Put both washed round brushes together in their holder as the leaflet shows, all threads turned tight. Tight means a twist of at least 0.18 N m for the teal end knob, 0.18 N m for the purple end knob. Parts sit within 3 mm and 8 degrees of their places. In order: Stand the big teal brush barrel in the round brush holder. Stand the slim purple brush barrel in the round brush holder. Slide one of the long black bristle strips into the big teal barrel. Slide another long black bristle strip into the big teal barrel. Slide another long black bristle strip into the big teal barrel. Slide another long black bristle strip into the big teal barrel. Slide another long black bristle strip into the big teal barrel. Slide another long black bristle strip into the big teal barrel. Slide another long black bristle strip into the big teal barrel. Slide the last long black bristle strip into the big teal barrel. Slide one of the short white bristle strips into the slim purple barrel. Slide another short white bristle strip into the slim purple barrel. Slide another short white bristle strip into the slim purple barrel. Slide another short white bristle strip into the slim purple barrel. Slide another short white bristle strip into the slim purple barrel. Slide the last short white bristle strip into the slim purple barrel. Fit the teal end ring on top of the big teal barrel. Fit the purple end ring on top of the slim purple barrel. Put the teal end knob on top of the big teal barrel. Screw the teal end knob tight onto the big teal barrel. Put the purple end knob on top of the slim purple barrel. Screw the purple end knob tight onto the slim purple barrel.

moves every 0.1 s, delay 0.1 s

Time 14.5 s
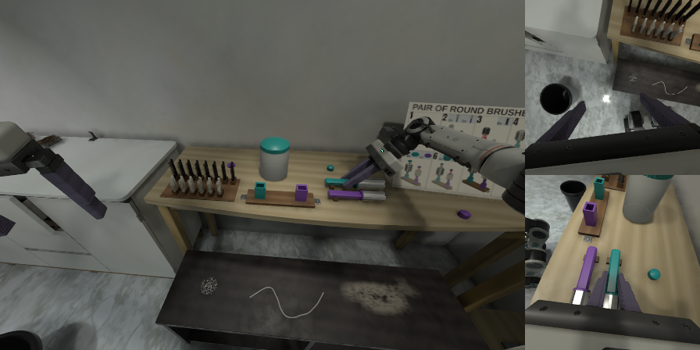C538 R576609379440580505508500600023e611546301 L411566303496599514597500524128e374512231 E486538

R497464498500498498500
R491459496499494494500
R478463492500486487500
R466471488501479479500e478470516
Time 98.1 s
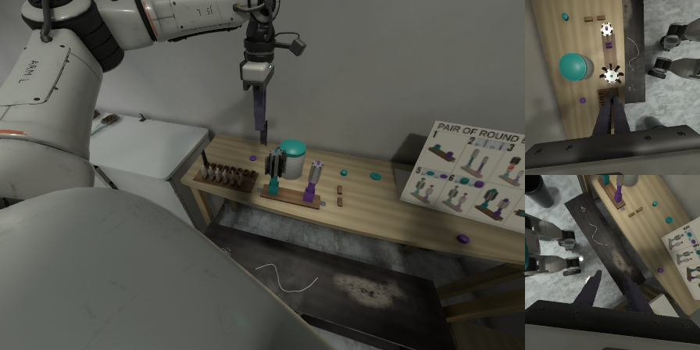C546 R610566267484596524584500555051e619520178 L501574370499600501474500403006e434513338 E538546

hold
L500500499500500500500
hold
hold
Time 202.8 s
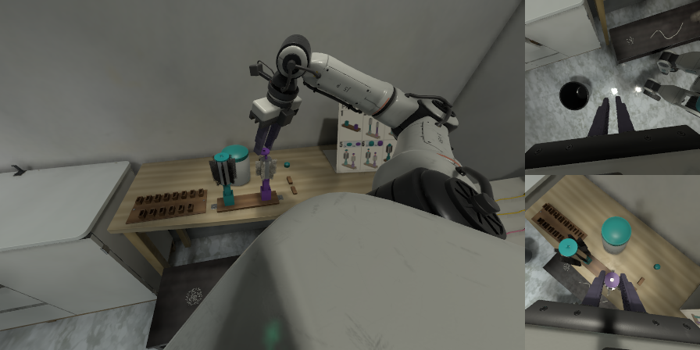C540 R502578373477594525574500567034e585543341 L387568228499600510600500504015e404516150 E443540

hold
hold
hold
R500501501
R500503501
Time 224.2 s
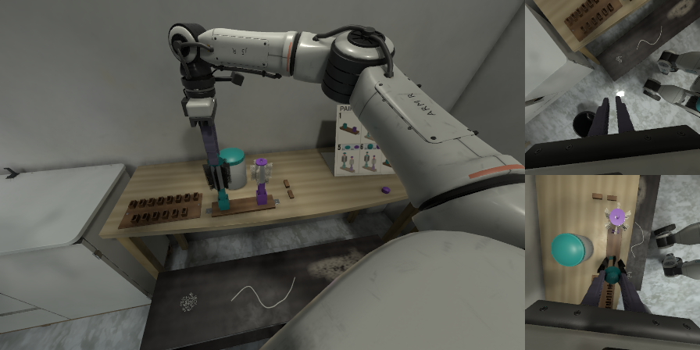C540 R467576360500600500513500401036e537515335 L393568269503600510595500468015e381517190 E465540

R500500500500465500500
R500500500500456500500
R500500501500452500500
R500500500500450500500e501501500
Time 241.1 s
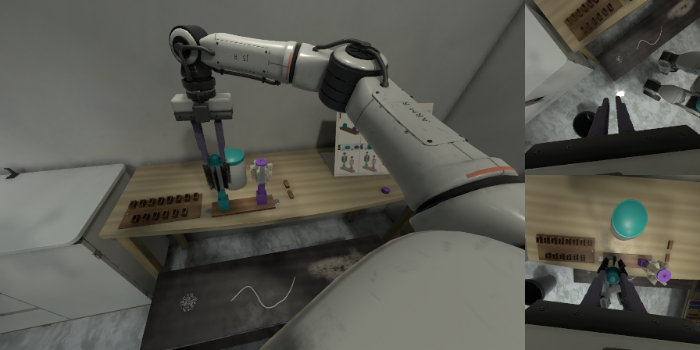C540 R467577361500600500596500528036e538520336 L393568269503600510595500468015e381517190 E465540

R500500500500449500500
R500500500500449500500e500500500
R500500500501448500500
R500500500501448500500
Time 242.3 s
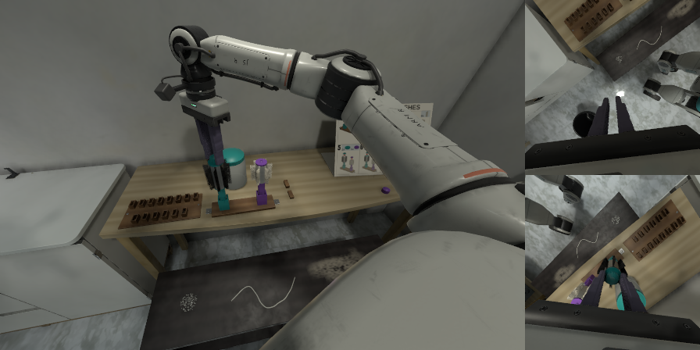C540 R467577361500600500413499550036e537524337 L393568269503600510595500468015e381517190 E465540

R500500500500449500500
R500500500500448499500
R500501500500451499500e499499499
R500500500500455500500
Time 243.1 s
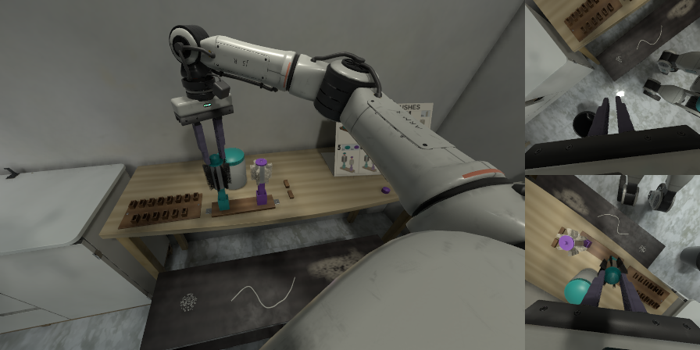C540 R467577361500600500420500440036e537524337 L393568269503600510595500468015e381517190 E465540

R500500500500500500484
hold
hold
hold
hold
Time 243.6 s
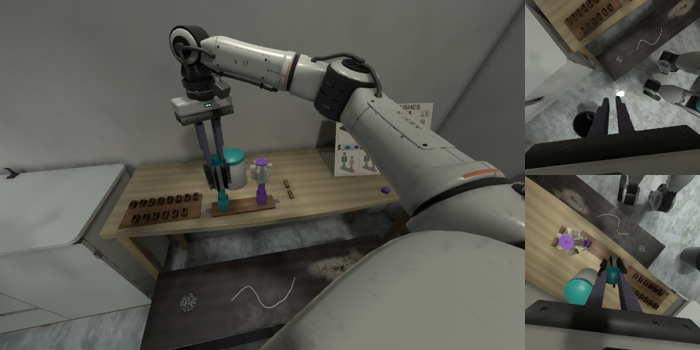C540 R467577361500600500420500440026e537524337 L393568269503600510595500468015e381517190 E465540

hold
R500500500500508500500
R500500500500522500490
R500500500500534500500
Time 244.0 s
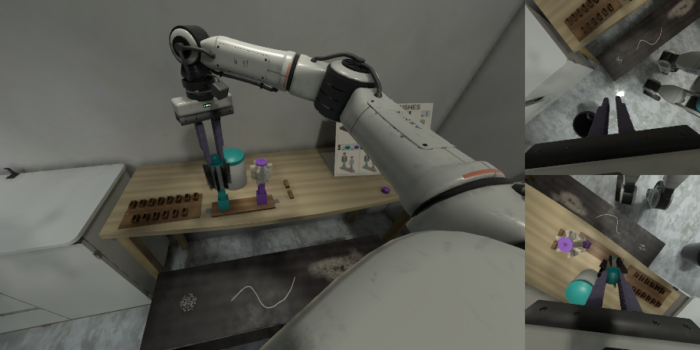C540 R467577361500600500412500453026e537524337 L393568269503600510595500468015e381517190 E465540

R500500500500543500500
R500500500500548500500
R500500500500549500500
R500500500500549500500
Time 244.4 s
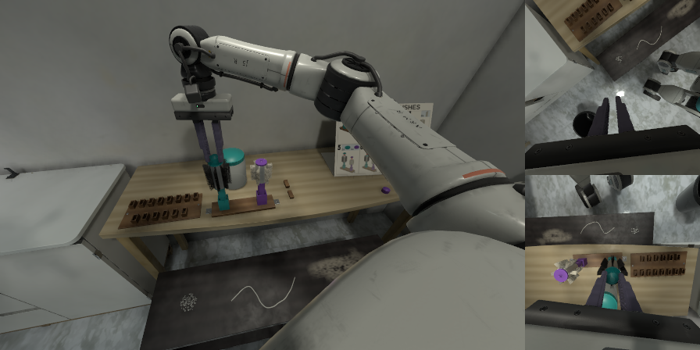C540 R467577361500600500402500520026e537524337 L393568269503600510595500468015e381517190 E465540

R500500500500549500500
R500500500500549500500e501495499
R500500500500550500500
R500500500500550500500
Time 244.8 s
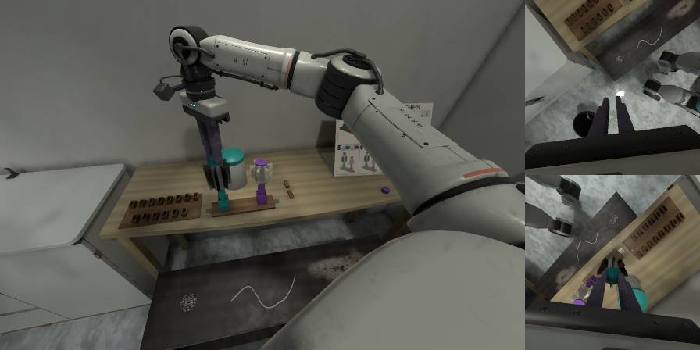C540 R467577361500600500442500581026e537522337 L393568269503600510595500468015e381517190 E465540

R500500500500549500500
R500500500500549500500
R500500500500549500500
R500500500500549500500
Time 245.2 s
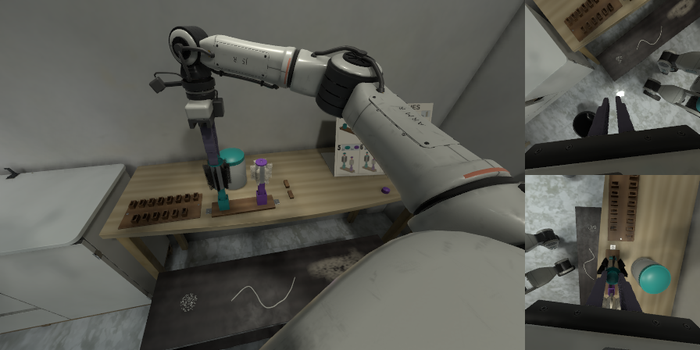C540 R467577361500600500512500599026e537522337 L393568269503600510595500468015e381517190 E465540

R500500500500549500500
R500500500500549500500
R500500500500550500500e502494498
R500500500500550500500
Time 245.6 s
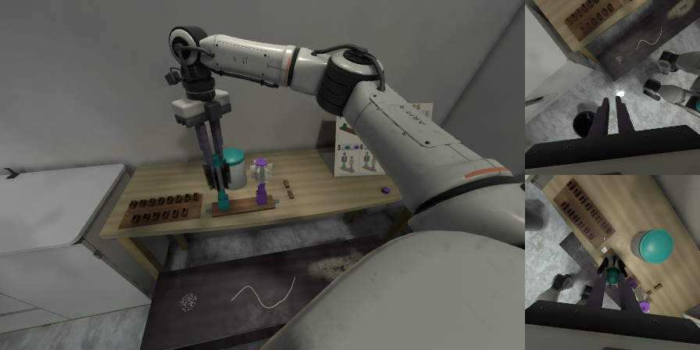C540 R467577361500600500576500564026e537520336 L393568269503600510595500468015e381517190 E465540

R500500500500549500500
R500500500500549500500
R500500500500549500500
R500500500500549500500
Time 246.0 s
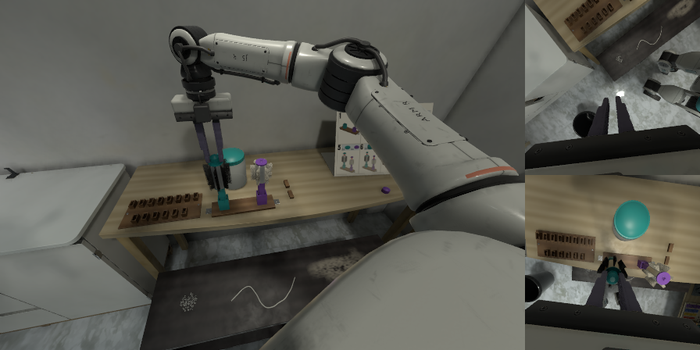C540 R467577361500600500600500496026e537519336 L393568269503600510595500468015e381517190 E465540

R500500500500549500500
R500501500500547500500
R500501500500543500500
R500501500500538500500
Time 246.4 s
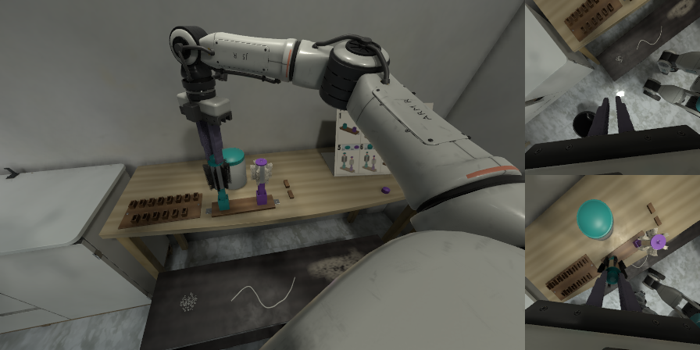C540 R467577361500600500574500433026e537518336 L393568269503600510595500468015e381517190 E465540

R500501500500532500500
R500500500500529500500
R500500500500528500500
R500500500500528500500e500494498
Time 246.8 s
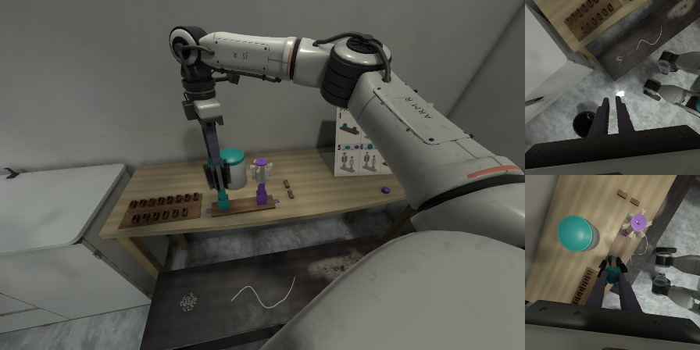C540 R467577360500600500538500408027e538517335 L393568269503600510595500468015e381517190 E465540

R500500500500528500500
R500500500500521500500
R500500500500510500500
R500500500500503500500
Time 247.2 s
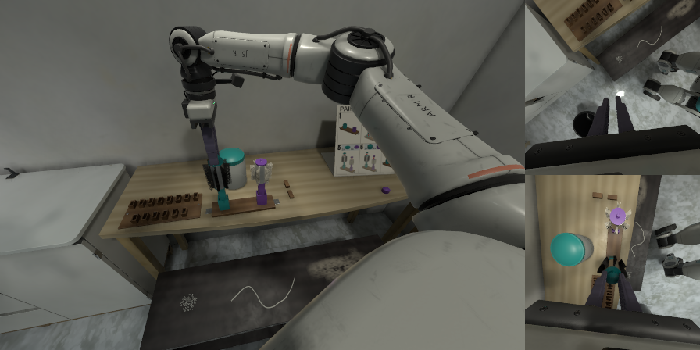C540 R467577360500600500510500401026e538515335 L393568269503600510595500468015e381517190 E465540

hold
hold
R500500500500498500500
R500500500500495500500
R500500500500494500500
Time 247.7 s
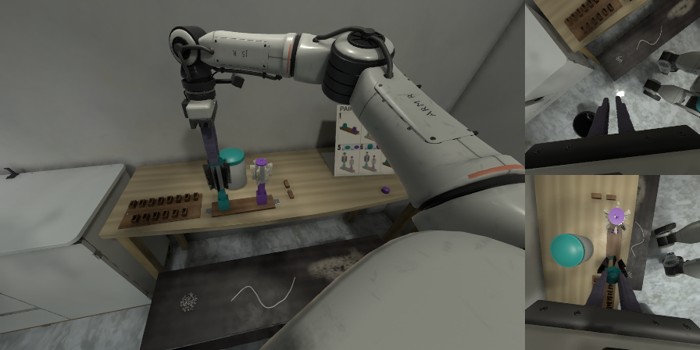C540 R467577360500600500512500401026e537515335 L393568269503600510595500468015e381517190 E465540

R500500500500494500510
R500500500500496500500
hold
hold
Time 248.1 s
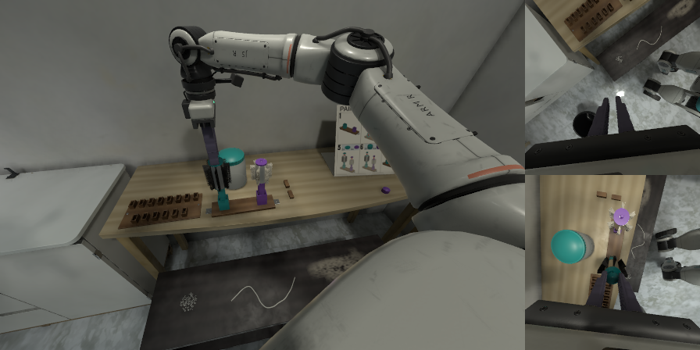C540 R467577360500600500519500402028e537515335 L393568269503600510595500468015e381517190 E465540

hold
hold
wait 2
R502490501500499500500
R508481501500498500500
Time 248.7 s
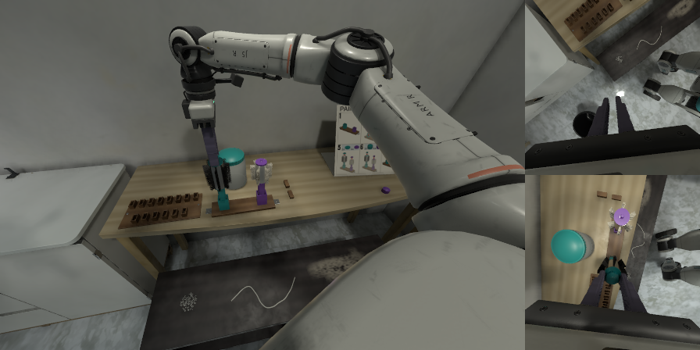C540 R467576361500600500520500402036e538515335 L393568269503600509595500468015e381517190 E465540

R525485503500495500500
R544496506500492499503
R555503509500490499500
R558506508500489499500
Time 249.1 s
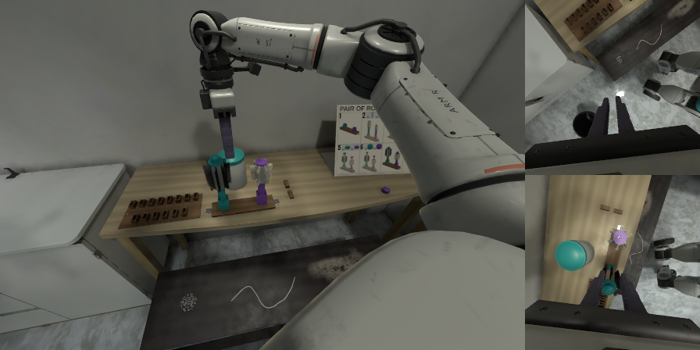C540 R484572363500600501530501405037e553514336 L393568269503599510595500468015e381517190 E465540

R559507508500488498500
R559507508500488498500
R559508508500489498500
R560508508500489498500
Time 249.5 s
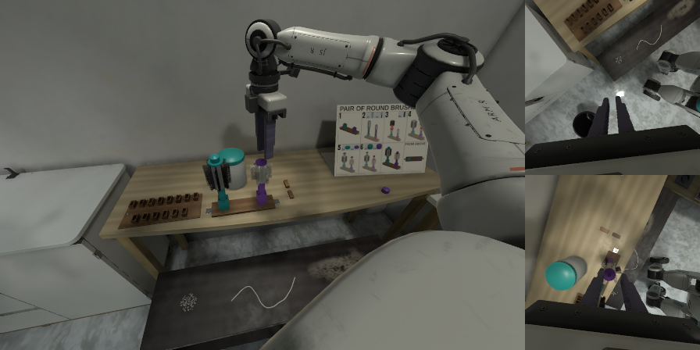C540 R510576366502600502546501411039e576519334 L393568269503599510595500468015e381517190 E465540

R559507509500488499500
R559507509500488499503e543513482
R559507508501489498500
R559508508501489498500
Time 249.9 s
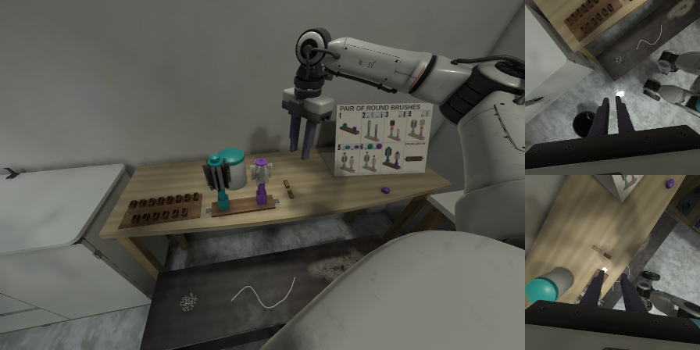C540 R536579370503600503561501421042e595526327 L393568269503599510595500468015e381517190 E465540

R559509508500489498500
R558510509500490498500
R558512509501491499500
R557515508501492499500
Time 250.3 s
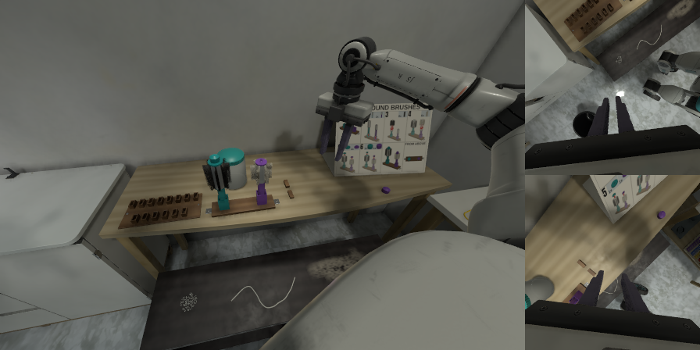C540 R562583374503600504573501432042e609534317 L393568269503599510595500468015e381517190 E465540

R557519508501493498503
R555521508501493498500
R555523508501494499500
R554524508501495499500
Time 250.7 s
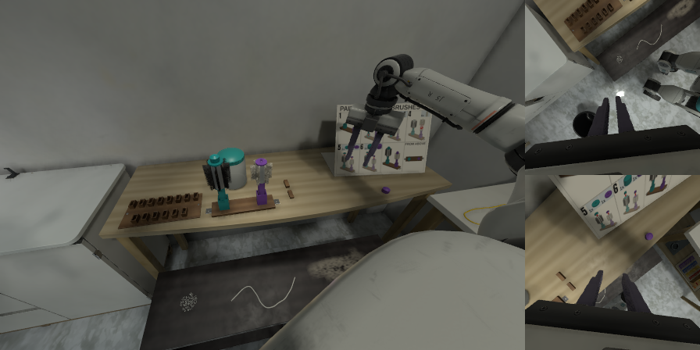C540 R586592377504600506580500439045e617541308 L393568269503599510595500468015e381517190 E465540

R554525508501496499500e508513485
R554525509502496499500
R553525509502496499500
R552526507501496498500
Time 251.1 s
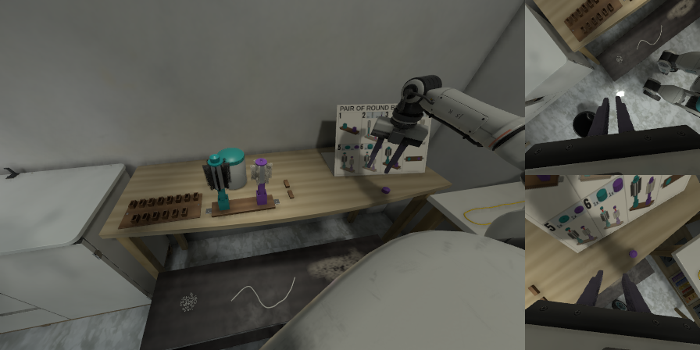C540 R610604381504600507583501445045e620545302 L393568269503599510595500468015e381517190 E465540

R545528507501496499500
R535531506501497499500
R520529504
R506522502
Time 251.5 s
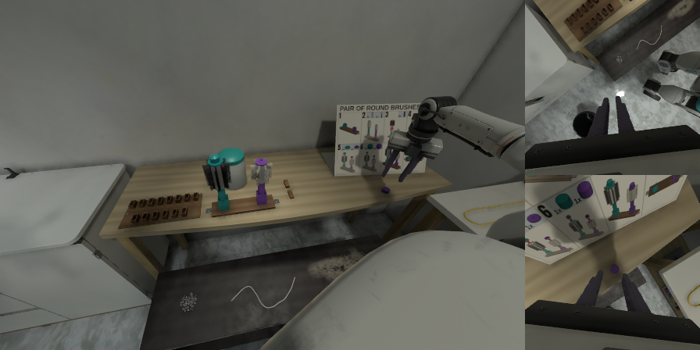C540 R625616383505600508586500448045e620545302 L393568269503599510595500468015e381517190 E465540

R500512501
hold
hold
hold
hold
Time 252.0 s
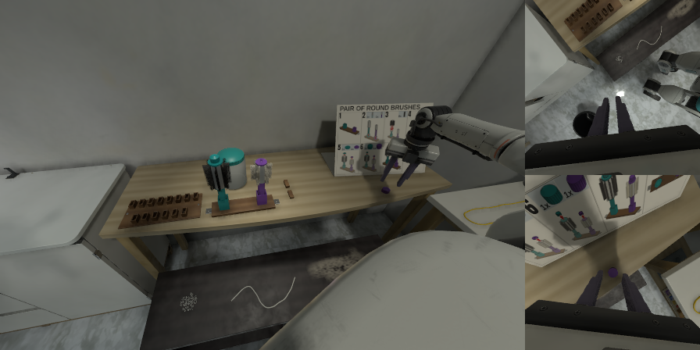C540 R626619383505600508586500448045e620545302 L393568269503600510595500468015e381517190 E465540

hold
R499500501
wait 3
R501509499
R502519499
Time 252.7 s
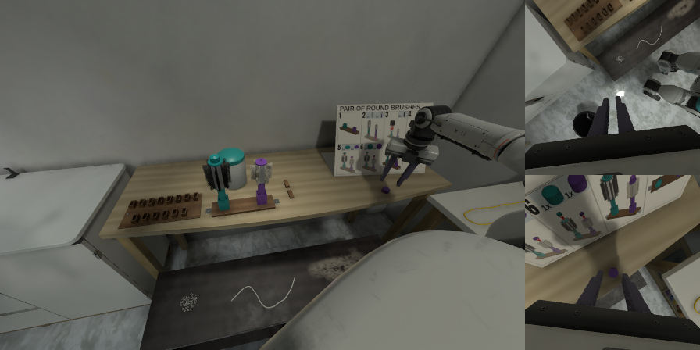C540 R625620383505600509586500448045e620545303 L393568269503600510595500468015e381517190 E465540

R502522500
R502521501
R501516501
R501512500
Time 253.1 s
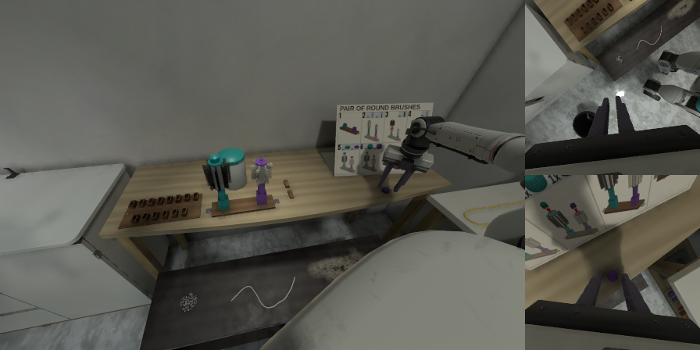C540 R626629383505600508585500448045e618544305 L393568269503600510595500468015e381517190 E465540

hold
R500502500
hold
R500500500500500500460
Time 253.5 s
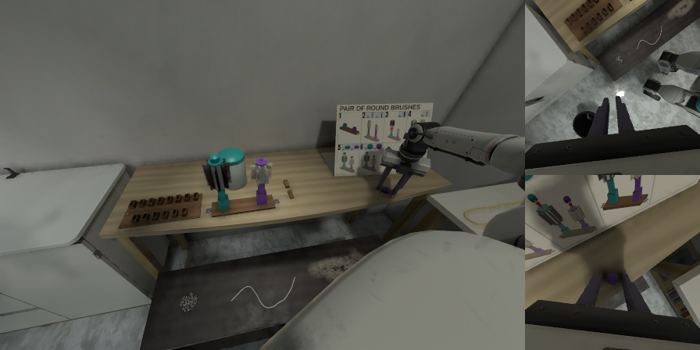C540 R626631383505600508586500448045e618544305 L393568269503600510595500468015e381517190 E465540

R500500500500500500460
R500500500500500500460
hold
R500500500500500500474
hold
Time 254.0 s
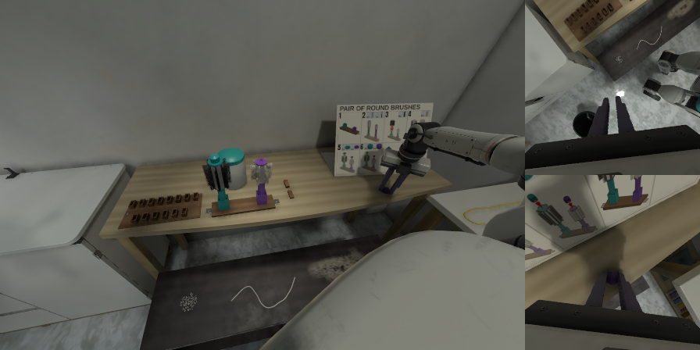C540 R626631383505600508586500448026e618544305 L393568269503600510595500468015e381517190 E465540

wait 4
R500488500500498500500
R498475500500497500500
R491463499500496500500
R482455499500494500500
